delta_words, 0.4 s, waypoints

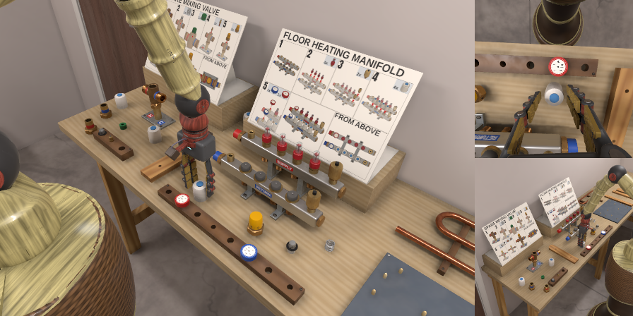R -105 712 718, 0 100 0, -78 0 62, 58. Base. Camera 760, 0 65 76, 100 0 0

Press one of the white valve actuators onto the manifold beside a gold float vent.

R down 4 near 1 tipaway 0 close 40 B500500500
